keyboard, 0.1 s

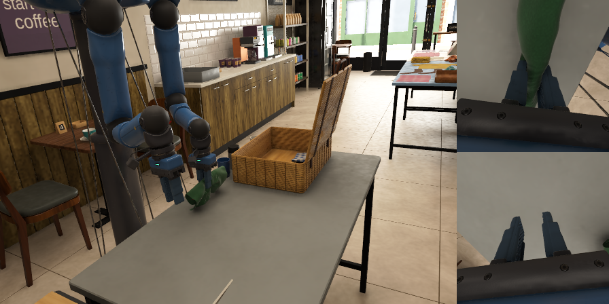R -182 441 867, 12 99 -8, -70 14 70, 29. L -133 572 1223, -1 100 0, -87 -1 49, 19. Base. Camera 1451, -3 34 94, 100 7 0

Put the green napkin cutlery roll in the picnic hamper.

L> d1 r4 s1 x7
